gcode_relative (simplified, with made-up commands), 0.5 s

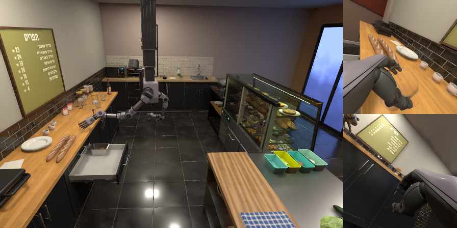R 23 -341 90, 79 -22 -57, 55 -15 82, 34, tips 15 22 124, 23 72 125, 5 71 125, -13 72 121, -33 72 110. L 783 244 345, 81 -30 -51, -35 -94 0, 78, tips 15 0 124, 25 -92 126, 5 -93 125, -15 -91 121, -36 -86 109. Base. Camera 198 2288 1287, -19 -90 -39, -98 20 2

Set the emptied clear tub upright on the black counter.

T1 G91 G1 X0.0 Y0.0 Z0.0 A0.0 B0.0 C0.0 S34.4
T2 G91 G1 X1.1 Y-0.7 Z-15.3 A0.1 B-0.6 C0.0 S62.6
